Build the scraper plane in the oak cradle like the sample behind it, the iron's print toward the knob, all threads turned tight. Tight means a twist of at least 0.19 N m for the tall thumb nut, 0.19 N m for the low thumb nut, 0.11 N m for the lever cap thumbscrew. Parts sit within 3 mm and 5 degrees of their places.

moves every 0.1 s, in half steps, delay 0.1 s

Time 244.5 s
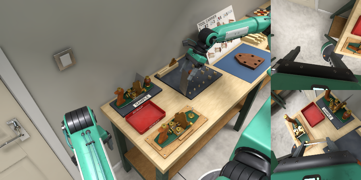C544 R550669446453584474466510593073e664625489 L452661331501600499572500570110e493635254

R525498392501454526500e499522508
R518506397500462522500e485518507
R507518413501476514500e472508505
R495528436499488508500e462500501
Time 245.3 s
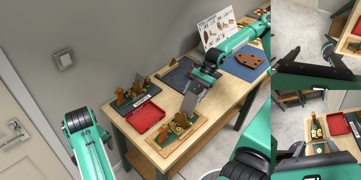C544 R550677415449575457435499576073e656629490 L452661332501600499572500570110e493635254

hold
hold
hold
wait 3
R504500499498500502500
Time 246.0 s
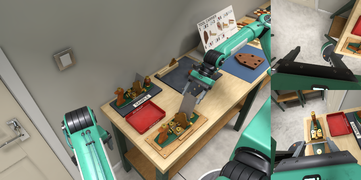C544 R550678414449575457435499576073e655629490 L452661332501600499572500570110e493635254

R504502497
R501504496
R499506496
R499508496
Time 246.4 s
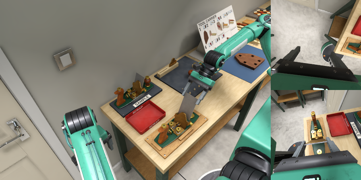C544 R549679414449574457435499576073e654629491 L453661332501600499572500570110e493635254

R500508498
R502504500
hold
R504498499
